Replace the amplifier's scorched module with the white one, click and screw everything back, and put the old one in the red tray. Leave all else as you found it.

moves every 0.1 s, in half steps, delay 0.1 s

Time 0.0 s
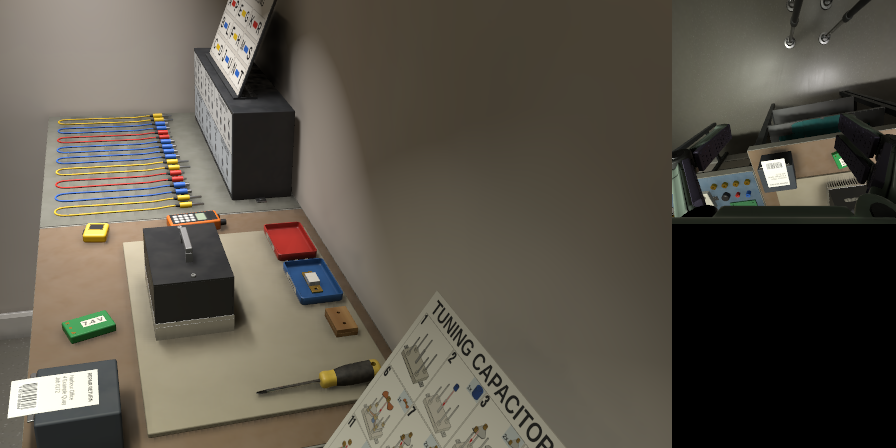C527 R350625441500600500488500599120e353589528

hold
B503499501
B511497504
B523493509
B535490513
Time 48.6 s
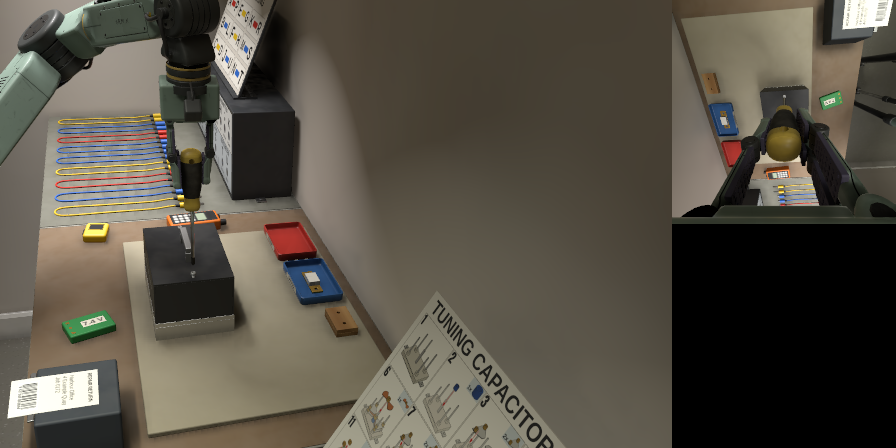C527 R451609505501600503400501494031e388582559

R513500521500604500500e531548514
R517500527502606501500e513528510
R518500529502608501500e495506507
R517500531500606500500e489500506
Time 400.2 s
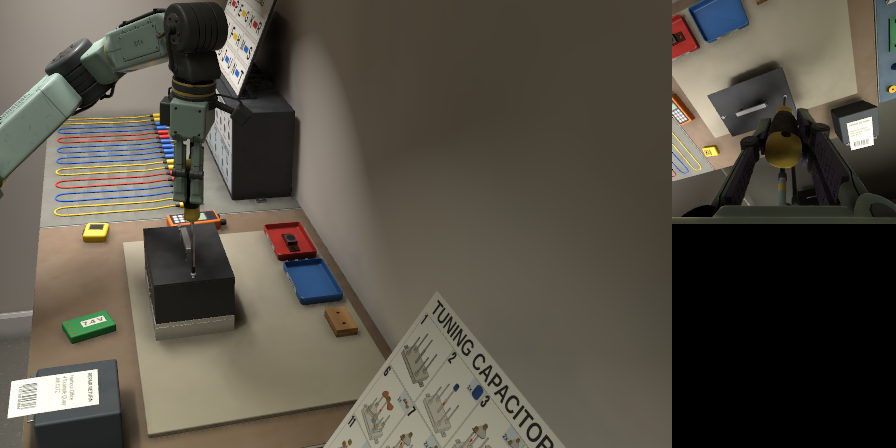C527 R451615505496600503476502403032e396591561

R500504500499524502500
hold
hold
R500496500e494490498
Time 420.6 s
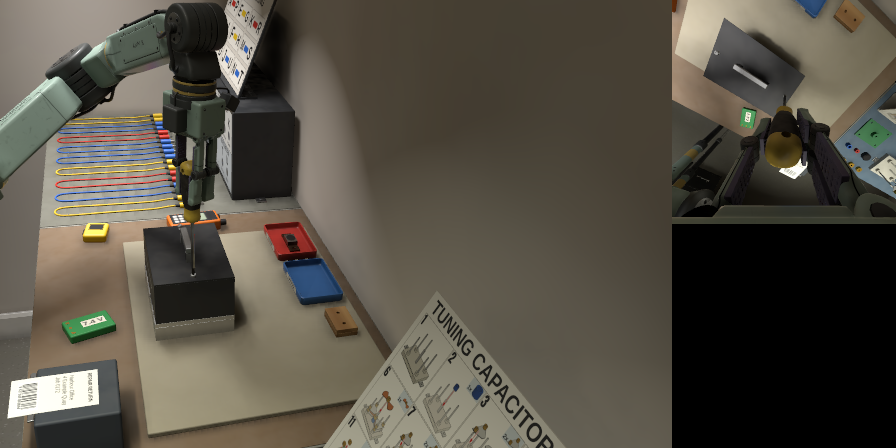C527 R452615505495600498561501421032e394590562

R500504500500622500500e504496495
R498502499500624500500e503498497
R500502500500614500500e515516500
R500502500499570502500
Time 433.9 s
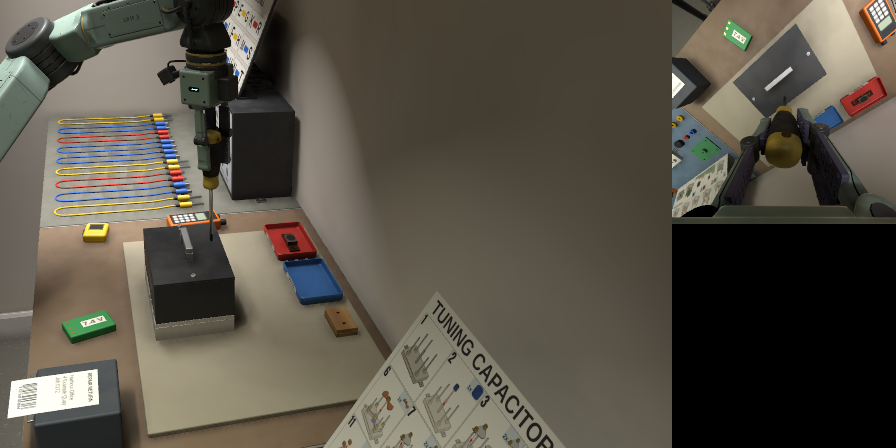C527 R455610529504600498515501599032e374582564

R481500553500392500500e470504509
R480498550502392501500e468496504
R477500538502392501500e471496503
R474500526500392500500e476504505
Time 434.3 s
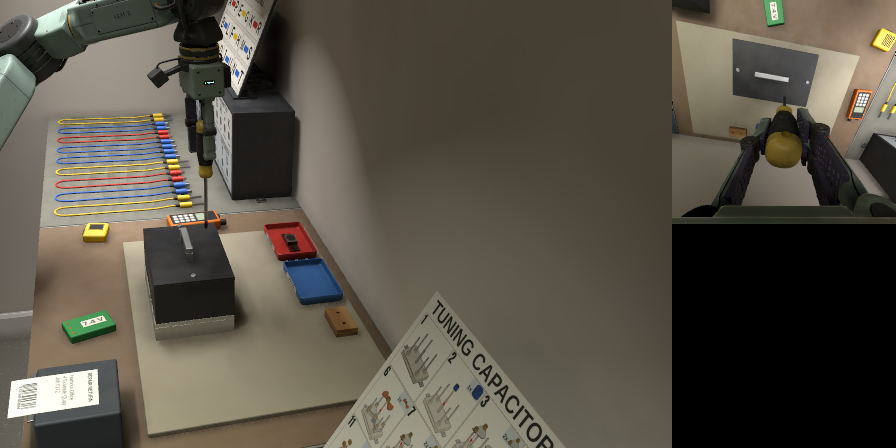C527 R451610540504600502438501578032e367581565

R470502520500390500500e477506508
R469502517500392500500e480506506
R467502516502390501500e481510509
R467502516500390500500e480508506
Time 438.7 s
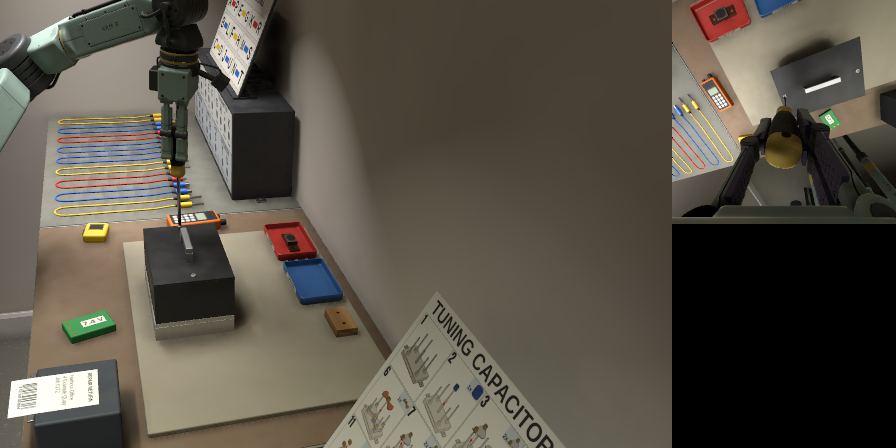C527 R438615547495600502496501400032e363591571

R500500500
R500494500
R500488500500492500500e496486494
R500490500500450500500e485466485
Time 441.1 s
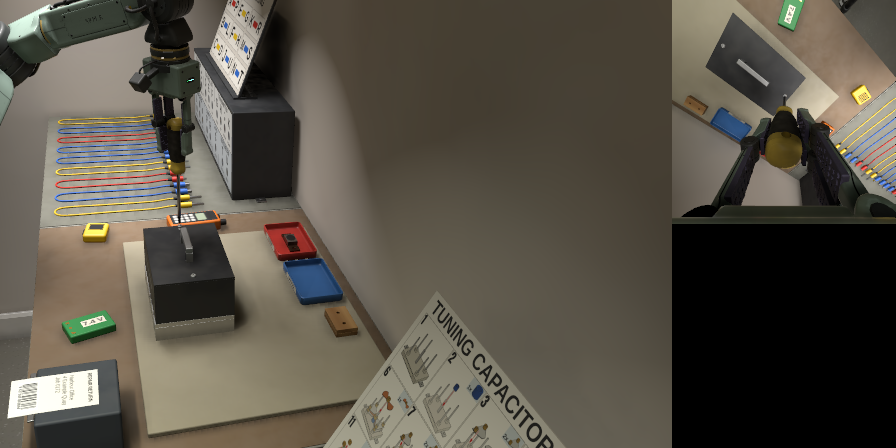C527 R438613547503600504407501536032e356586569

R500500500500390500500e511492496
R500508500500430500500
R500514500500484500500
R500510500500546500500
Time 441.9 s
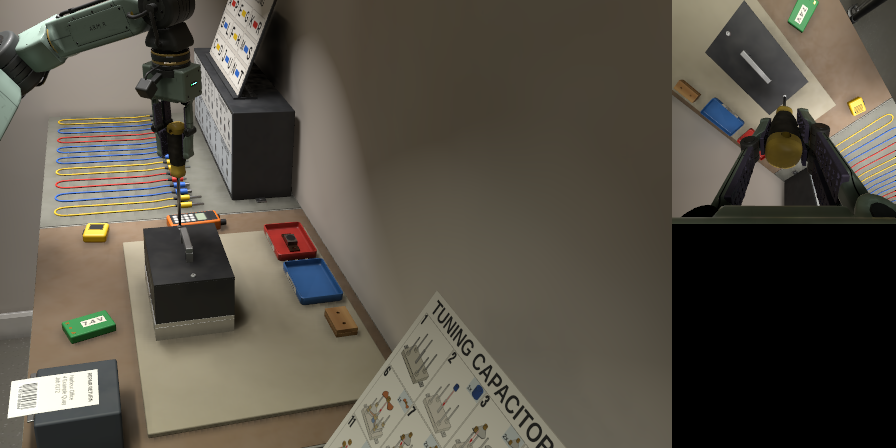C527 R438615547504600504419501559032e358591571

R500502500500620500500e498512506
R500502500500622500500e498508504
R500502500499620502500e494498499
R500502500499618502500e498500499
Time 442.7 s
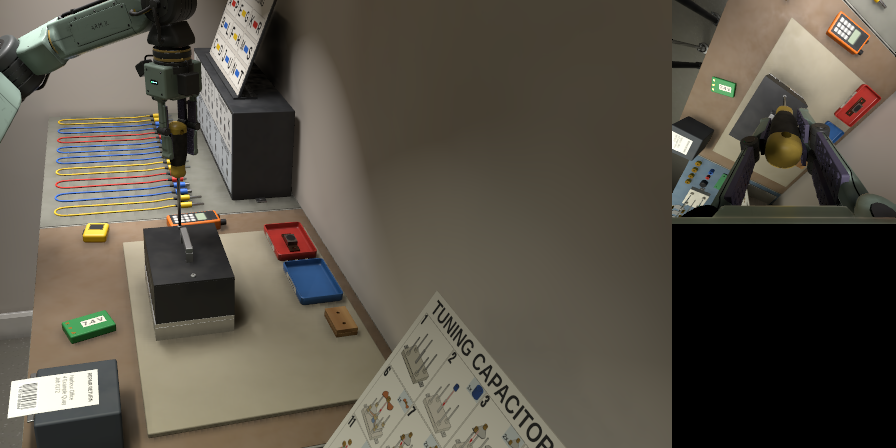C527 R438615547502600495577501564032e358592572

R500502500499616502500e510496498
R500502500500618500500e512496498
R500502500500618500500e508494497
R500502500499618502500e505486493
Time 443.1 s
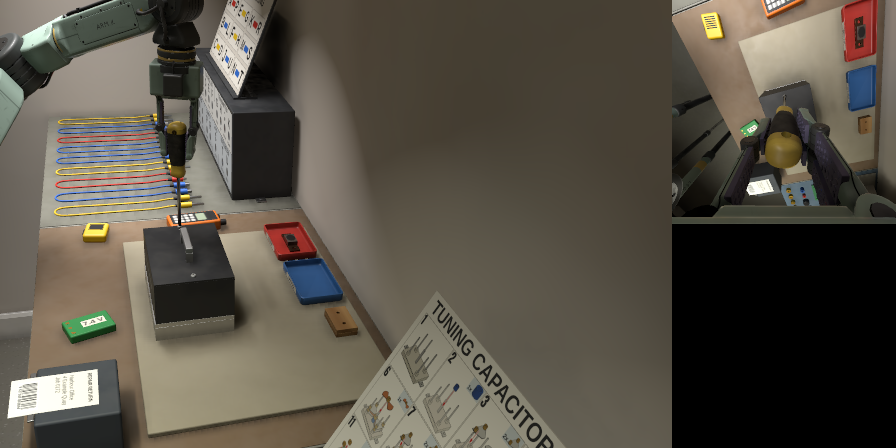C527 R438615547498600495598501480032e360591571

R500502500500616500500e506492496
R500502500500618500500e511500500
R500502500499618502500e508496497
R500502500499620502500e511506500
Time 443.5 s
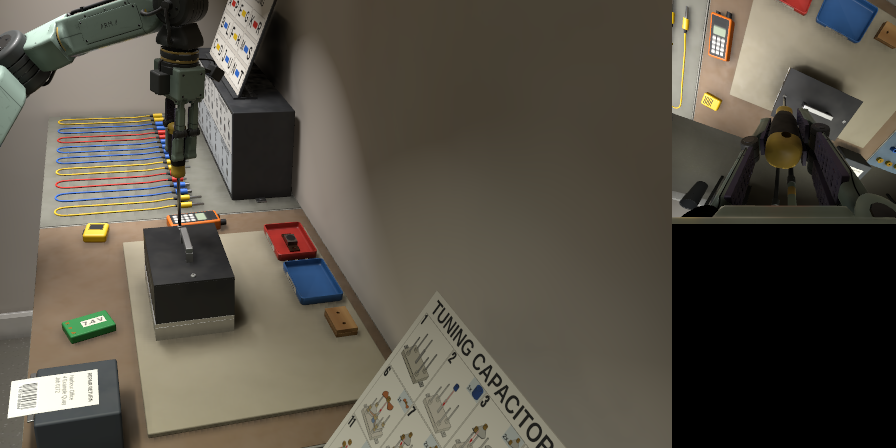C527 R438615547495600499547501412032e362590571

R500502500500610500500e511514505
R500502500500570500500
hold
hold
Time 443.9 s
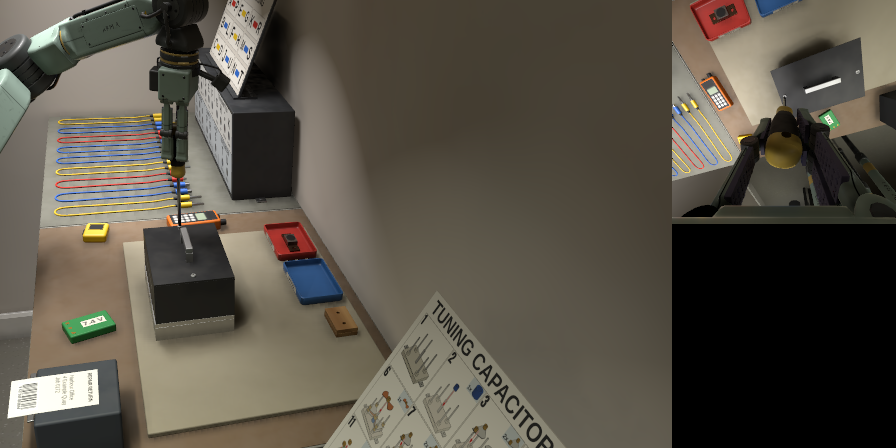C527 R438615547495600502495501400032e364592572

hold
R500494500e495488496
R500488500500492500500e493478491
R500490500500450500500e487468486
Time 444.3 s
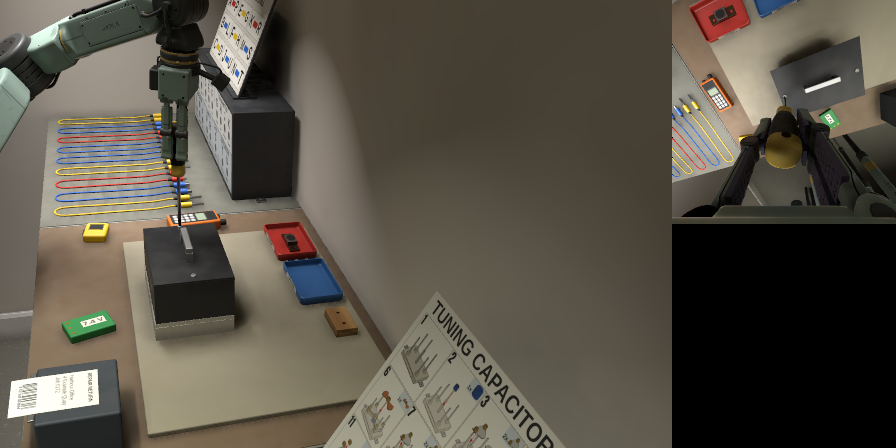C527 R438614547495600501498501400032e363590571

R500496500500404500500e479464484
R500498500500384500500e481474489
R500498500500380500500e490494498
R499500502500380500500e491502500
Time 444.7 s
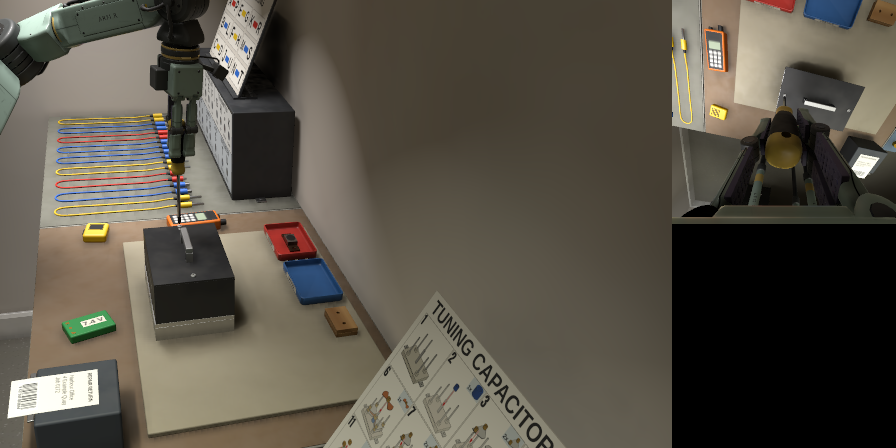C527 R438613547495600497570501428032e359585568

R499500502500382500500e492506503
R500498500500382500500e491508505
R501500498502382501500e490504502
R500500500502382501500e490506502
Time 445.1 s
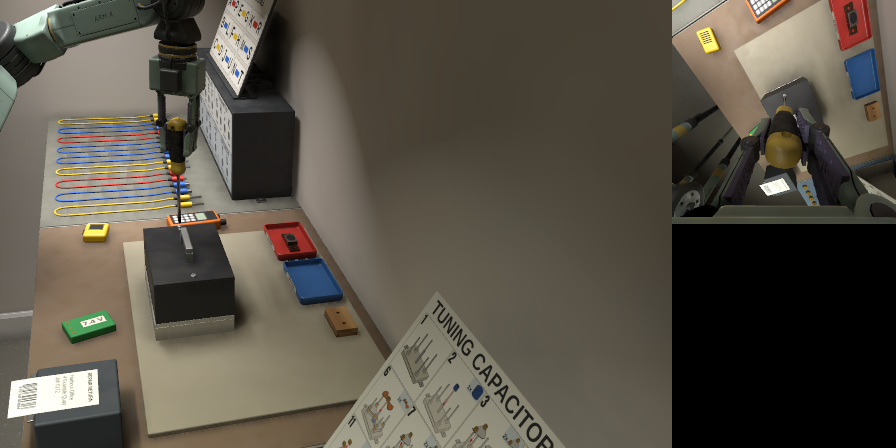C527 R438613547499600495600502509032e357586569

R500498500500382500500e488504502
R500500500500380500500e488502502
R500500500500384500500e492504503
R500500500500380500500e494506504
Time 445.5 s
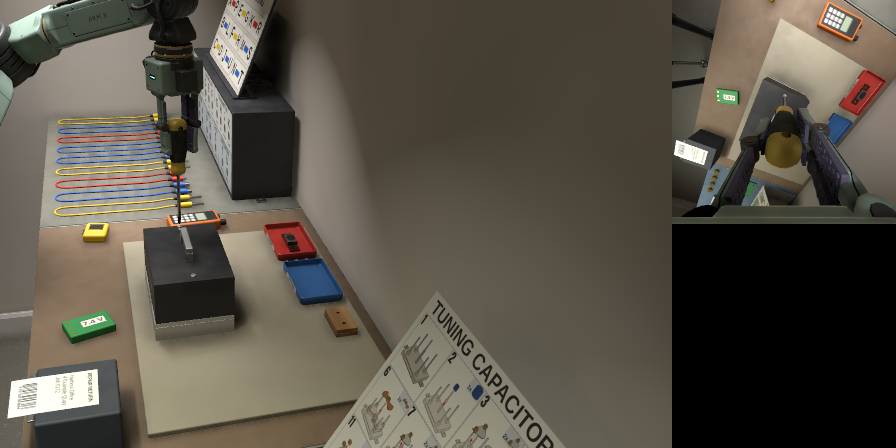C527 R438613547503600496556501583032e355587569

R498500499500380500500e496500500
R498498499500382500500e498498499
R500498500500380500500e504500500
R500500500500382500500e505496498
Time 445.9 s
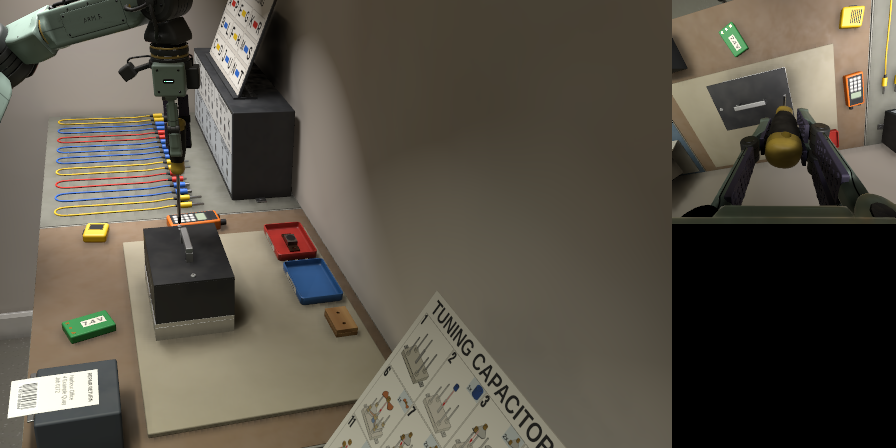C527 R438613547505600500470501595032e355587570

R500500500500380500500e508496497
R500500500500382500500e508494497
R500500500500380500500e511494496
R500500500500382500500e513498499
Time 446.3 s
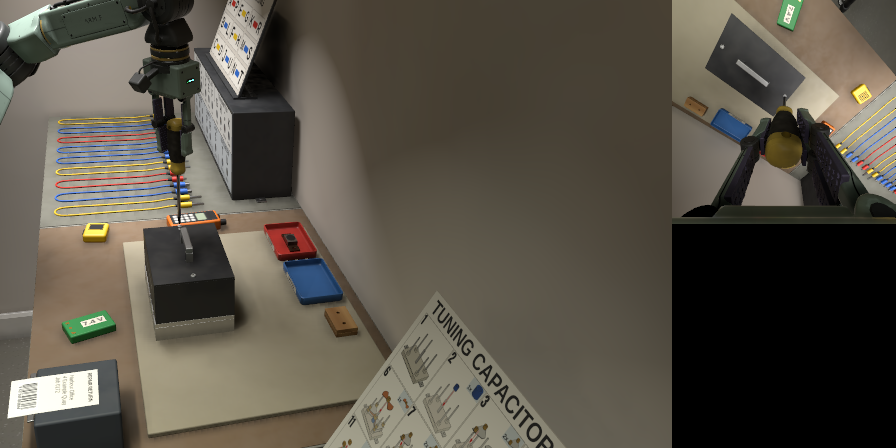C527 R438613547503600504407501536032e356586569

R500500500500390500500e512494497
R500508500500432500500
R500514500500484500500
R500510500500546500500
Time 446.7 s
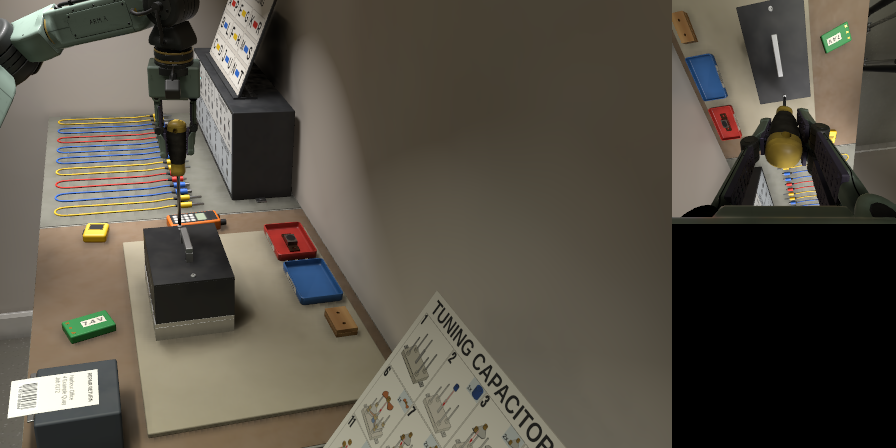C527 R438614547500600505401501485032e357585568

R500504500500594500500e508534517
R500502500500614500500e500524511
R500502500498620499500e495514507
R500502500499620502500e492506503
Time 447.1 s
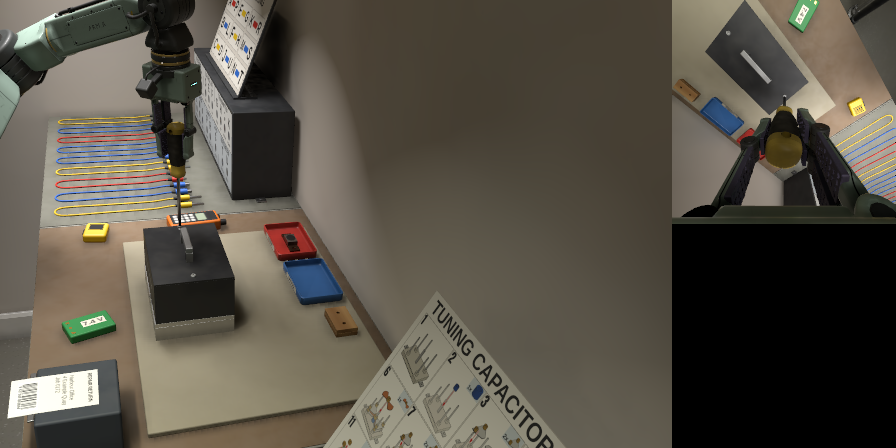C527 R438615547504600504420501559032e357591571

R500502500500620500500e496510505
R500502500500616500500e500512504
R500502500499618502500e499506502
R500502500499618502500e504504502
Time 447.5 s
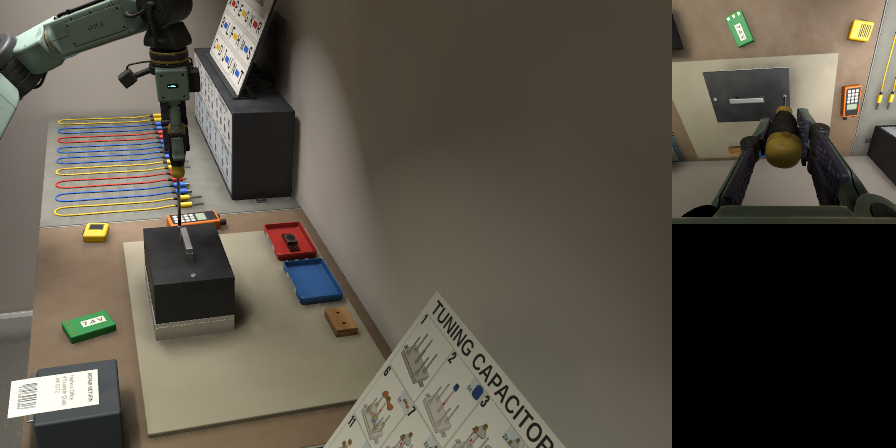C527 R438615547505600499496501600032e357592572

R500502500499620502500e502502501
R500502500499618502500e504500500
R500502500499620502500e507498499
R500502500499618502500e509498500
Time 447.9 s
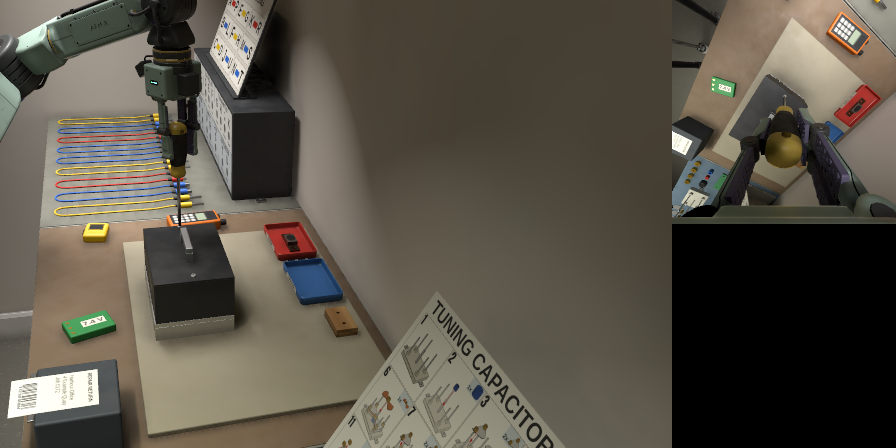C527 R438615547502600496576501565032e358592572

R500502500499620502500e509496500
R500502500500618500500e510496498
R500502500500620500500e508494497
R500502500499616502500e507488494
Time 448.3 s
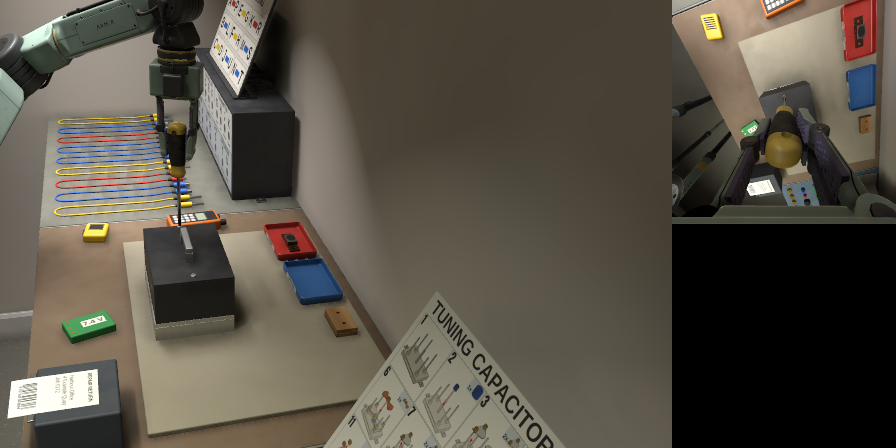C527 R438615547499600495600501493032e360592572

R500502500499620502500e511492496
R500502500500620500500e509500500
R500502500500620500500e505496498
R500502500499620502500e510506502
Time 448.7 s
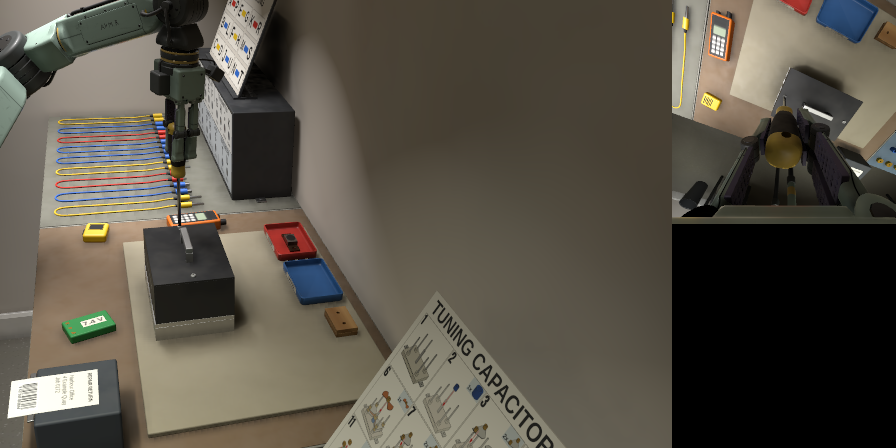C527 R438615547495600499547501412032e362590571

R500502500499610502500e511512505
R500502500500568500500
R500502500500524500500
hold
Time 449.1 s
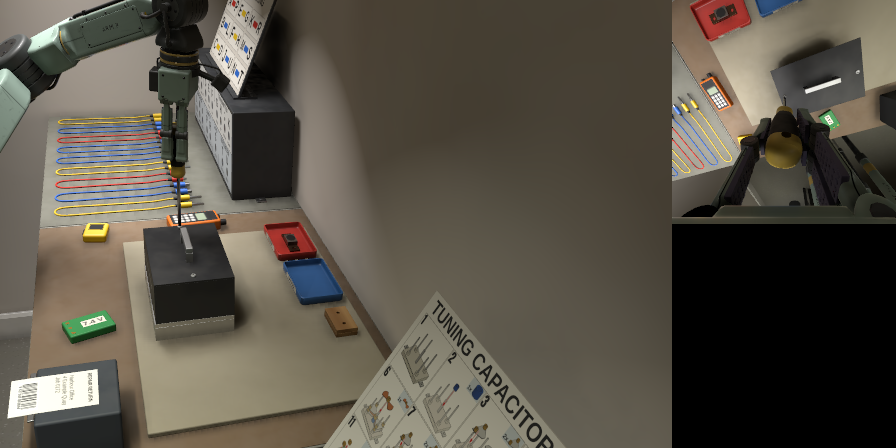C527 R438615547495600502495501400032e364592572

hold
R500494500e496488494
R500488500500490500500e493480491
R500488500500448500500e484468487
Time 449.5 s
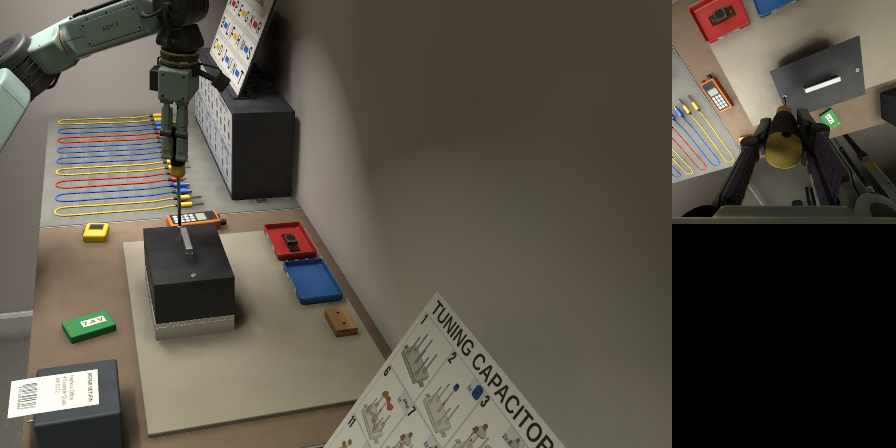C527 R438614547495600501498501400032e363590571

R500496500500406500500e475458483
R500498500500386500500e479474489
R500498500501382498500e491500500
R499500502500382500500e492506503
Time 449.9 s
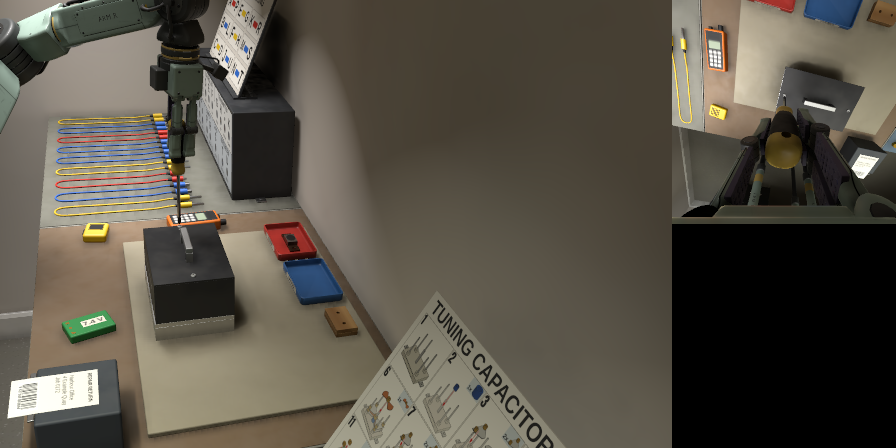C527 R438613547495600497569501427032e359585569

R499500502500380500500e488502502
R500500500500380500500e490504502
R501500498500382500500e492506503
R500500500500384500500e492506503
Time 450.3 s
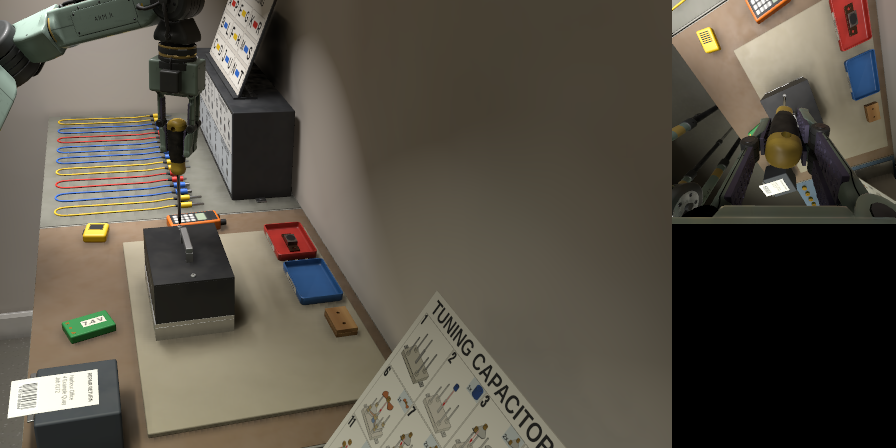C527 R438613547499600495600501509032e357586569

R500500500500382500500e490504502
R500500500500382500500e490504502
R500498500500382500500e493504501
R500498500500382500500e494500499
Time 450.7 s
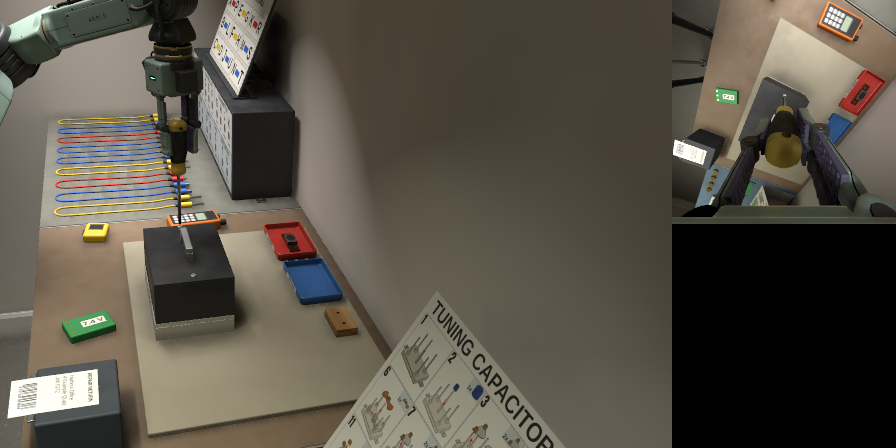C527 R438613547504600496555501584032e355587570

R498500499500384500500e496498498
R498500499500384500500e502500501
R500500500500380500500e503498499
R500500500500380500500e505496498
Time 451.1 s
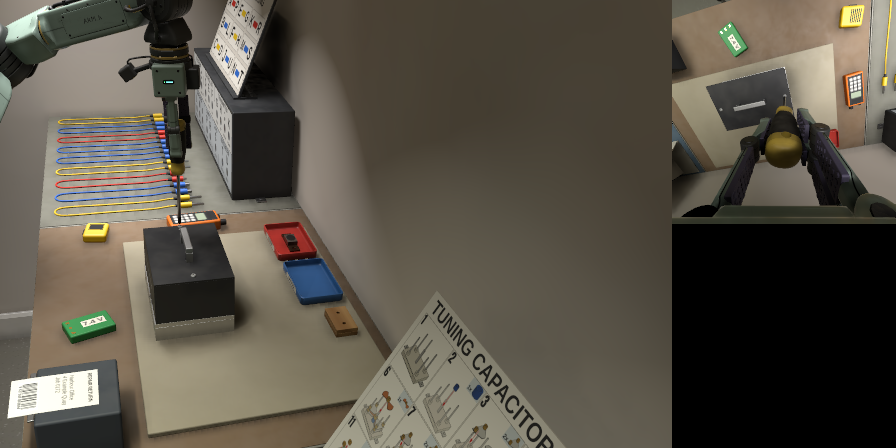C527 R438613547505600501470501595032e355587569

R500500500500380500500e509498500
R500498500500384500500e510496498
R500500500500382500500e510496498
R500500500500380500500e512494497
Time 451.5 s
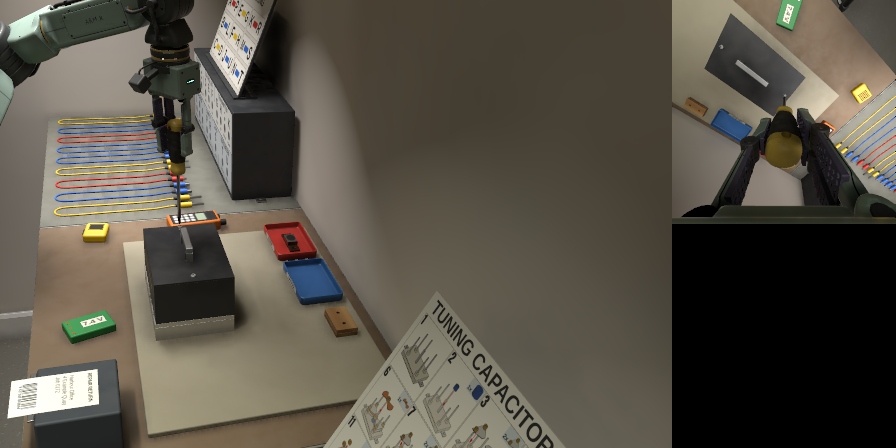C527 R438613547503600504407501536032e356586569

R500500500500390500500e510494498
R500508500500430500500
R500514500500484500500
R500510500500546500500
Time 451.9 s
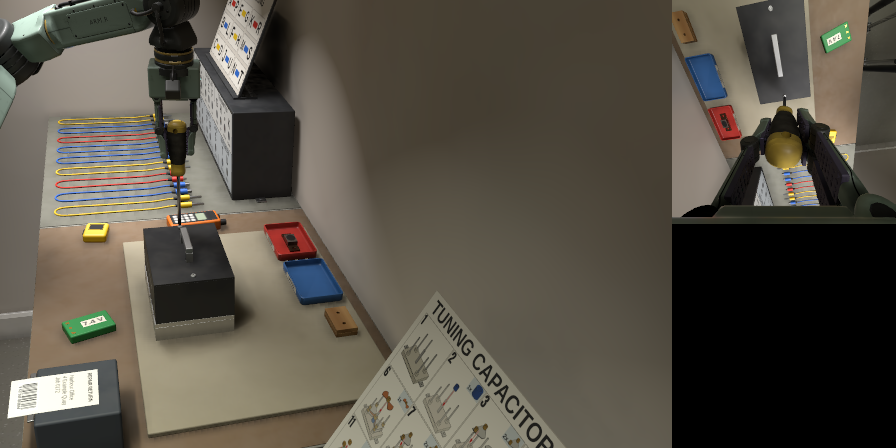C527 R438615547500600505401501486032e357586569

R500504500500594500500e506534516
R500502500500616500500e500524511
R500502500498618499500e495514507
R500502500497622501500e492508503
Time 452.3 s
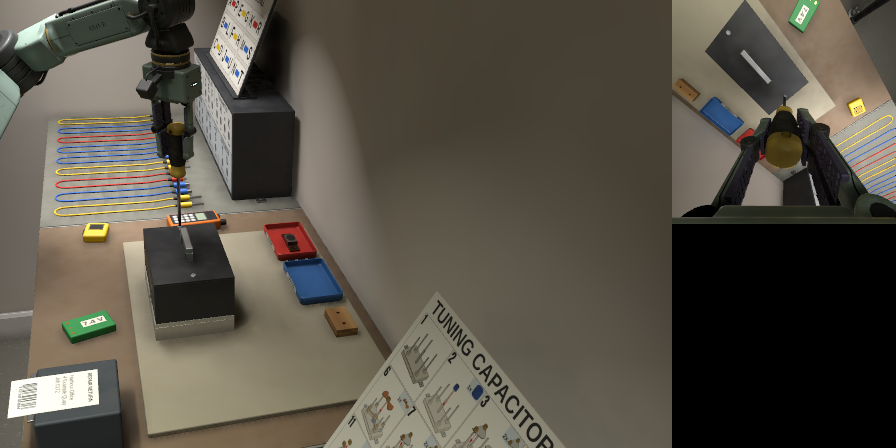C527 R438615547504600504420501561032e358591571

R500502500499618502500e497508503
R500502500500620500500e500512504
R500502500500620500500e498506504
R500502500499616502500e501504503
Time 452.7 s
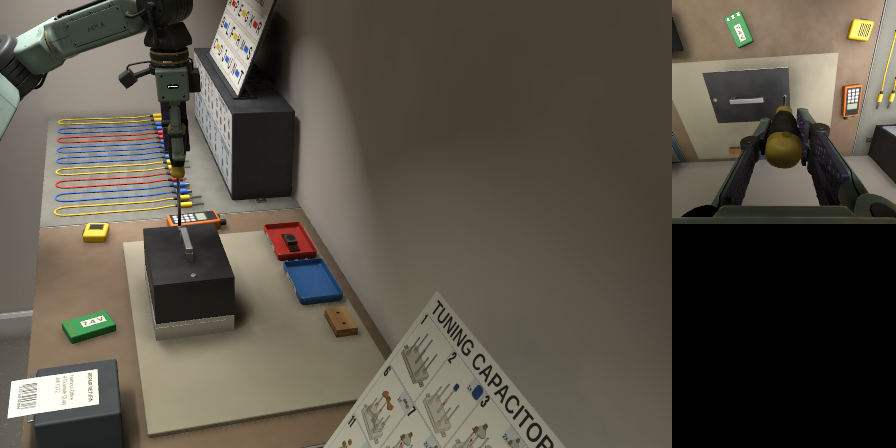C527 R438615547505600499497501600032e357592572

R500502500499618502500e504502502
R500502500499620502500e504502500
R500502500500620500500e505496498
R500502500500618500500e506492496
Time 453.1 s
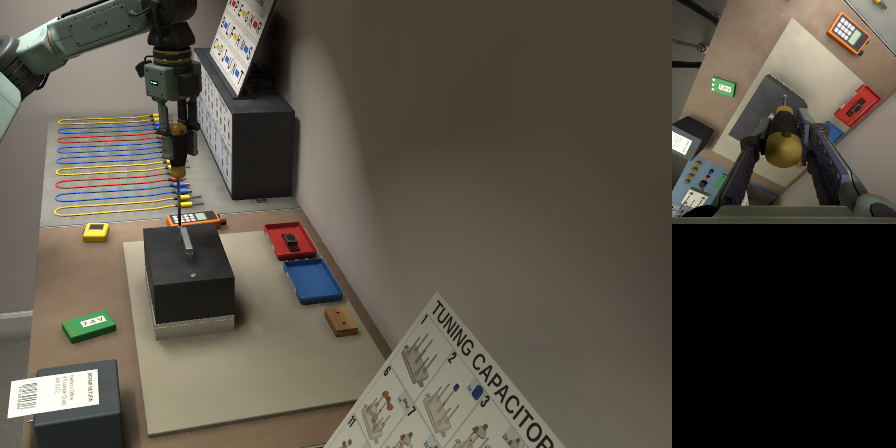C527 R438615547502600496575501566032e358593572

R500502500499622502500e510496498
R500502500499622502500e512496498
R500502500500616500500e508492497
R500502500500620500500e507490494
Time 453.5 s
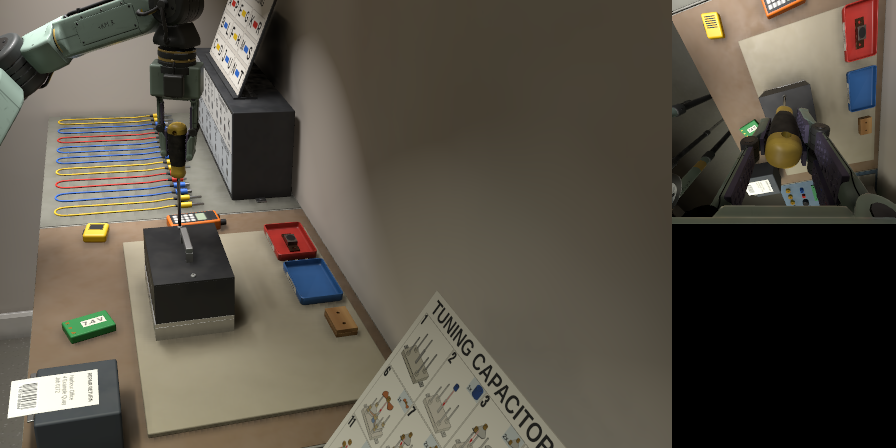C527 R438615547498600495600501492032e360592572

R500502500500620500500e512496497
R500502500499618502500e510496498
R500502500499616502500e506492496
R500502500500620500500e512508503
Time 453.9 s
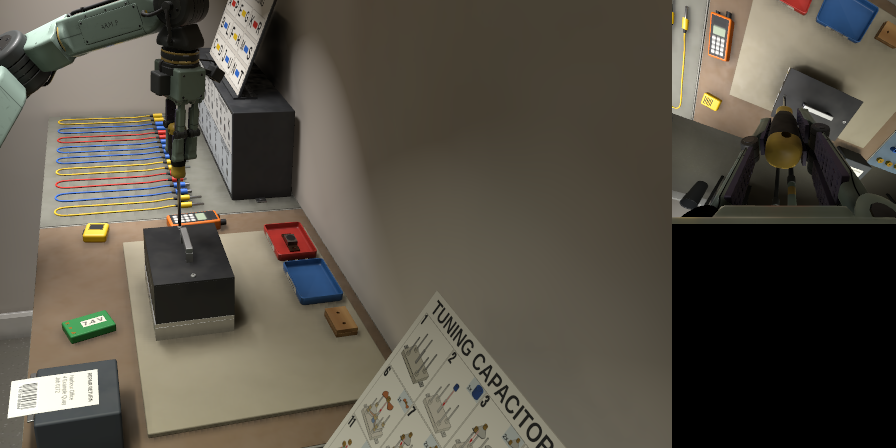C527 R438615547495600499547501412032e362590571

R500502500500612500500e513516506
R500502500499568502500
R500502500500522500500
R500502500500504500500
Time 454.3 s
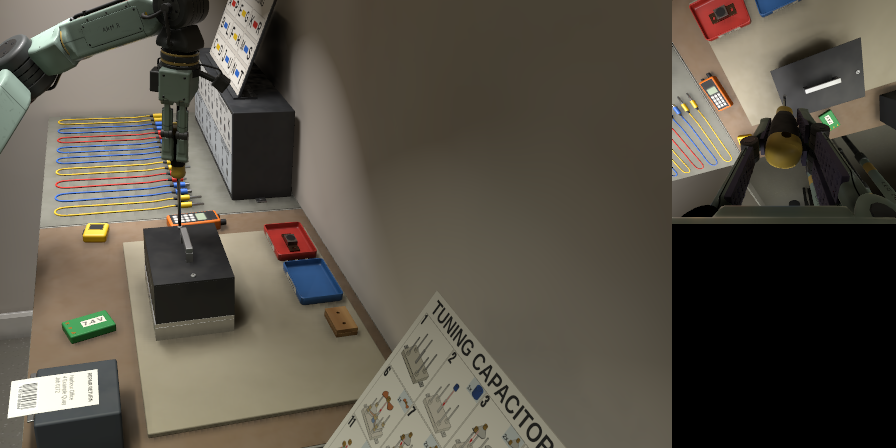C527 R438615547495600501496501400032e364592571

hold
R500500500
R500494500e497488497
R500488500500490500500e492478492
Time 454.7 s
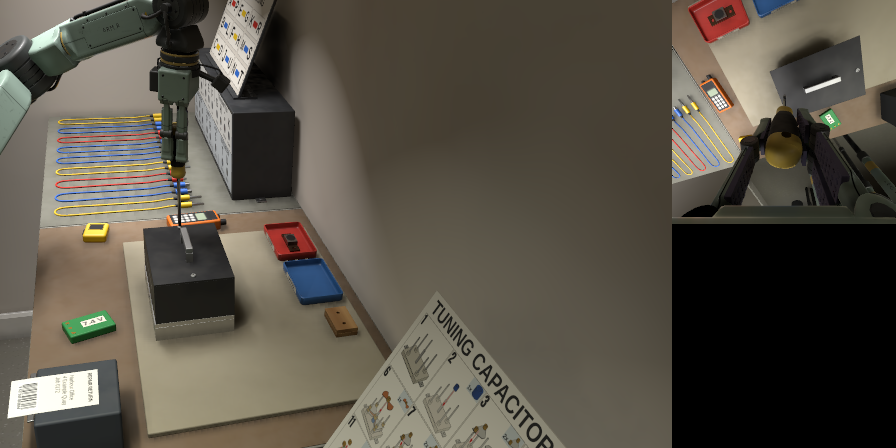C527 R438615547495600501495501400032e364593572

R500490500500450500500e484468487
R500496500500406500500e476460481
R500498500500384500500e480472487
R500498500501380498500e490496498
